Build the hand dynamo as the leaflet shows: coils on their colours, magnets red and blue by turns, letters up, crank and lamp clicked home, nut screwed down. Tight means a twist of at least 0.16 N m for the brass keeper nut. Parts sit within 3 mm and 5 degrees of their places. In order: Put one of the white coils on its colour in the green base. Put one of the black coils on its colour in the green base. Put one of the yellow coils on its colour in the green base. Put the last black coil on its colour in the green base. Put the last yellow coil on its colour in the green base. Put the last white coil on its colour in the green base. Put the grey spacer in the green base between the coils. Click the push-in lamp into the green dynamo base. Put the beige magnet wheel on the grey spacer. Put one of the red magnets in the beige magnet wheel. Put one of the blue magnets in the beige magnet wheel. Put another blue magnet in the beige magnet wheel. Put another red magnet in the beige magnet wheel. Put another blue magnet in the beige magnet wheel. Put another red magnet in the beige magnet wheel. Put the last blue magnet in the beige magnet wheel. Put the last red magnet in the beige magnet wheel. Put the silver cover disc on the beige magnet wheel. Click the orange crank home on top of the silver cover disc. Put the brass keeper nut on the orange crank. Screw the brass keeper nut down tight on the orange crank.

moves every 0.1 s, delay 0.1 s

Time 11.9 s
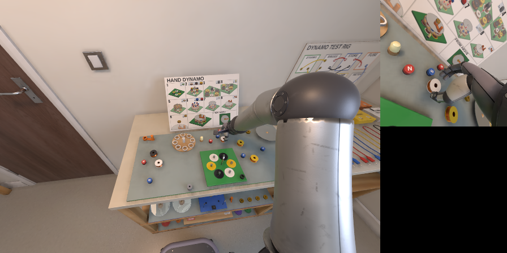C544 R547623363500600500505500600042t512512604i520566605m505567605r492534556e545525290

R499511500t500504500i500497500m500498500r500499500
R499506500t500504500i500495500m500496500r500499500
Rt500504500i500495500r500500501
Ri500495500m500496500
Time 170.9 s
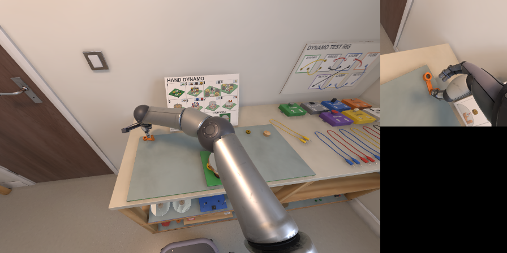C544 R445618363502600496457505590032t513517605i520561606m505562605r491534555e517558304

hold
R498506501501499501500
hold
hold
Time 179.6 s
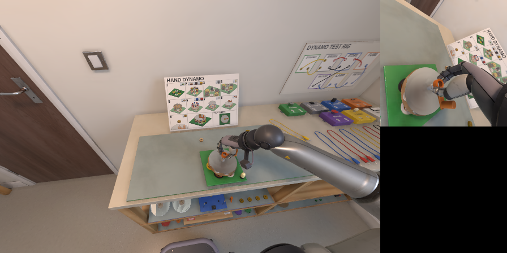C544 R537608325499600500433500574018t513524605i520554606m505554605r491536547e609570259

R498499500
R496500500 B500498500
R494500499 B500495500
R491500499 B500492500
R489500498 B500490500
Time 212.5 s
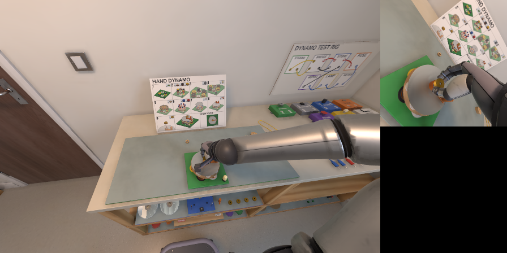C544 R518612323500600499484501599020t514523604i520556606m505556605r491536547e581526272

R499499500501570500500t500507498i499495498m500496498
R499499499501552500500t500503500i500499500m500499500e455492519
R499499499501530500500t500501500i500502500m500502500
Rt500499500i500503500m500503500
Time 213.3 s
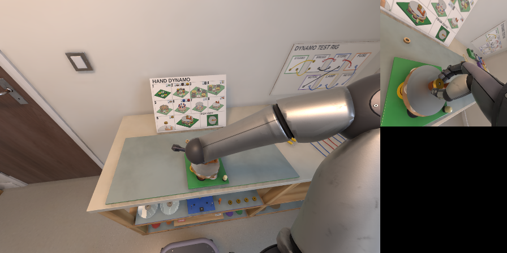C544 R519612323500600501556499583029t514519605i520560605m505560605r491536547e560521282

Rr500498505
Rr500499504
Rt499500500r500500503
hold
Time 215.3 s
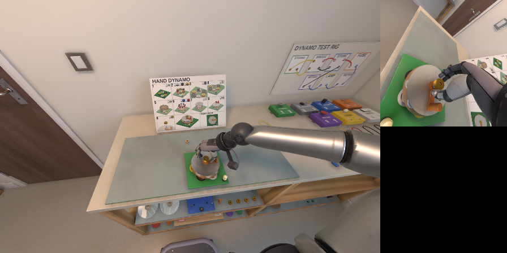C544 R518612323501600500405501532032t513517605i520562605m505562605r491534555e596544273

R499499499500429501500
R498499499500426501500
R497499499500426501500
R498499499500426501500
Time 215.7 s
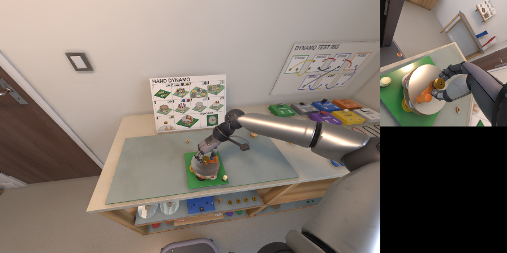C544 R519612323501600501409501458032t513517605i520562605m505562605r491534555e591551284

R498499499499426500500e454502539
R499499499499426500500
R499499499500426499500
R499499499500427499500t500503500i500497500m500497500
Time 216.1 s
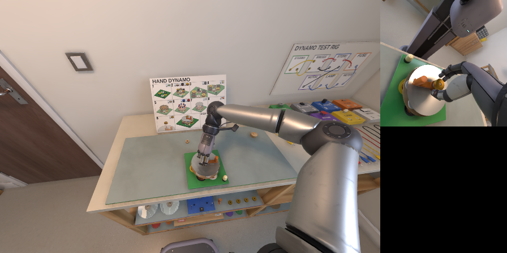C544 R519612323500600501467501405032t513517605i520562605m505562605r491534555e578552296

R499499499500427499500t500506500i500494500m500495500
R499499500500428499500e468496512
R499499500500445499500t500505500i500494500m501495500
R499499499500466499500t499500500i500494500m501495500
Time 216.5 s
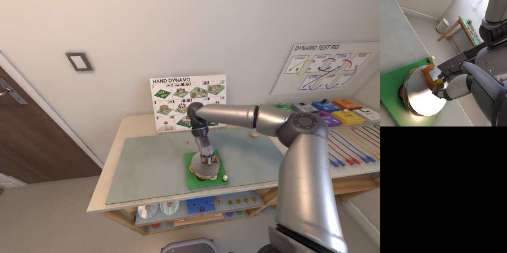C544 R519612323499600501544501410023t513521605i520556606m505557605r491534555e565550302

R499499499i500499500m500495500
Rt500505499i499498499m500499499
Rt501511497i499496498m500498498r500500498
Rt501513497i499495498m500497498
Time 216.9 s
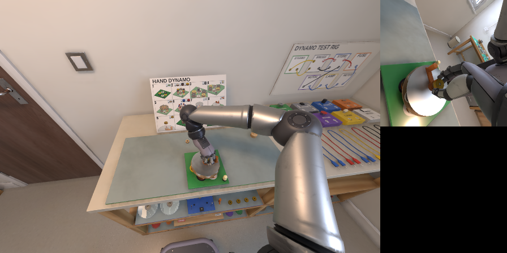C544 R519612323500600501562501421022t513521605i520555606m505555606r491534555e562550303

R499499499500509500500t501511497r500500497
R500499499500529500500i499494498
R500499499500550501500r500500498
R500499499500565501500m500495498r500500498e529506490
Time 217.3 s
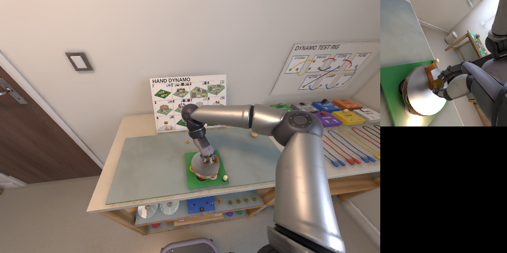C544 R519612323500600501549501413020t512523604i520555605m505556605r491534552e563550303

R500499499500571501500t502511497i499494499r500500498
R500499499499573500500r500500498
R499499499499573500500r500501498
R499499499499573501500t503512497r500501498
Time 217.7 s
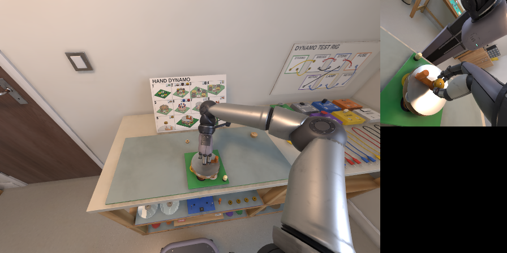C544 R519612323500600501476501403020t512523604i520555605m506556605r492534550e573551299

R499499499500574501500e548503463
R499499499500574501500
R499499499500574501500r500501499
R499499499500573501500
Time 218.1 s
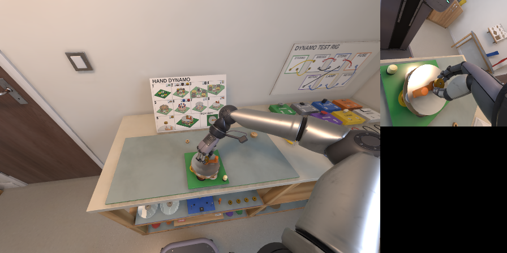C544 R519612323501600501413501450020t512523604i520555606m506556605r491535548e587552289

R499499499501571502500
R499498499501566502500e516482464
R498498499501561502500e498462471
R498499499501553502500
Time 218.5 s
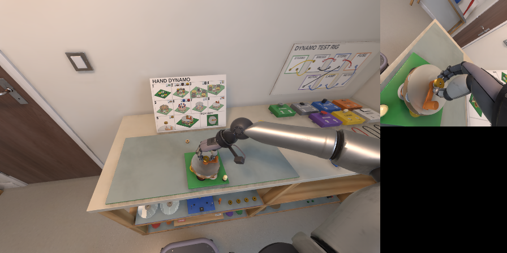C544 R519612323501600500403501524020t513524604i520556606m506556605r491536548e596549276

R498498499501544501500
R499498499500537501500e452433486
R499499499499533501500e457449490
R499500498499535501500e480479497
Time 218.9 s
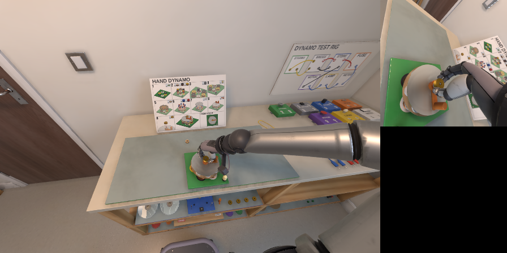C544 R518612323501600501425500567020t513523604i520555606m506556605r491536548e588531270

R499500498499545501500e499504508
R499499500501557501500t504511497i499493498r500501499
R499498501502567501500
R499498501502572500500
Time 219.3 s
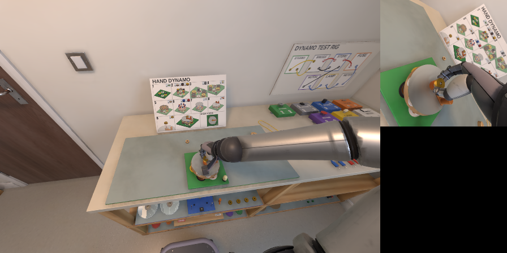C544 R518613322500600499465501594020t513524604i521556606m506557605r491536547e583526271

R499498500502573500500
R499498500501570500500t501508498i499494499m499496499
R499498499501551500500t500503500i500498500m500499500
R499499499501530500500t499500500i500501500m500502500
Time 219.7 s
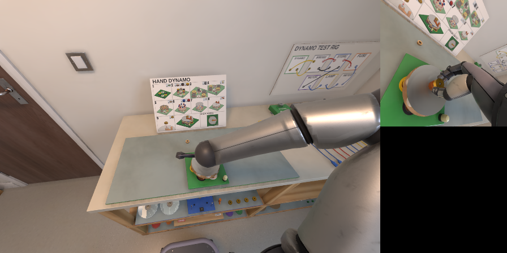C544 R519612323500600500541500591020t514522604i521555606m505555605r491537547e567522279

R499499499t500499500i500503500m501503500
Rt501498500i500504500m500504500
Rt501496500i500505500m500504500
Rt500496500i500504500r500499504
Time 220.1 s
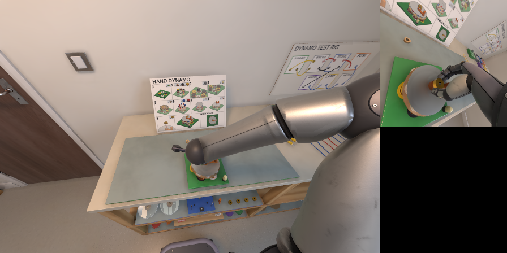C544 R519612323500600501556499583026t514520605i521558606m506559605r491537547e560521282

Rt499497500i499503500r500497505
Rr500498506
Rr500499504
Rt499500500r500500504
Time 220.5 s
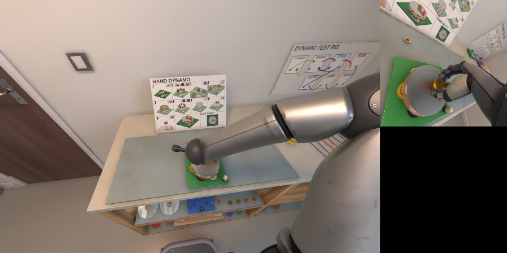C544 R519612323500600501556499583032t514517605i520562606m506561605r492534552e560521282

hold
R499500500500496500500
R499500500500478500500e522505494
R499500500500457500500
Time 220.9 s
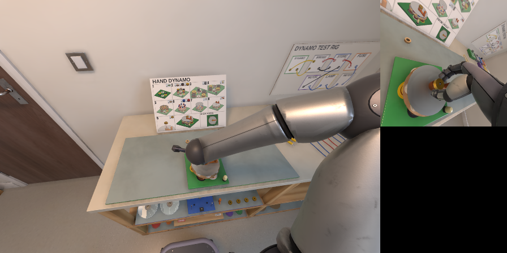C544 R519612323500600501554499584032t513517605i520562606m506561605r491534555e560521282

R500499499500439500500
R500499499500431500500
R499499498500429499500i500499500
R498500498500431499500
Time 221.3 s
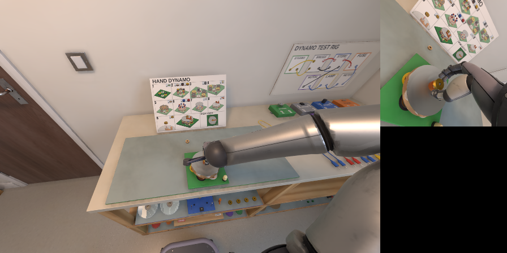C544 R519612323500600500495500600032t513517605i520562606m506561605r491534555e575524276

R498500498501439500500e516501479
R499498500502450501500e510501487
R499497502502459501500e521519497
R499497503502463501500
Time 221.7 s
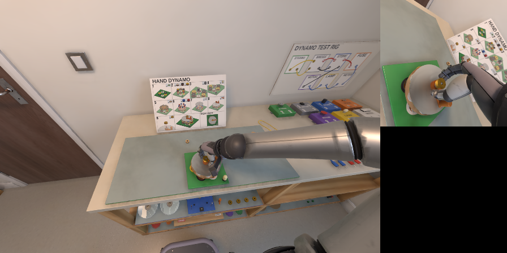C544 R519612322500600499436501577032t513517605i520561606m506561605r491534555e584526270

R499499502501460500500
R500500500501454500500
R499500499500447500500
R500499499500440500500
